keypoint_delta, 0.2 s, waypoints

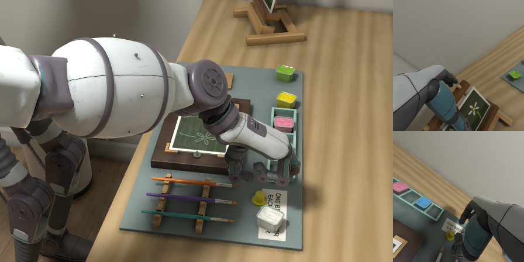R 117 719 736, 3 100 -2, 99 -3 -15, 14, tips 24 34 133, 26 82 135, 8 54 92. L 233 559 1443, 0 100 0, -96 0 29, 119, tips 21 13 152, 30 -130 154, 6 -130 154. Camera 781, -1 63 78, 100 1 0

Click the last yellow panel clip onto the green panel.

R502508501496500500505500499t500499500i500500500m500500500 L500500501
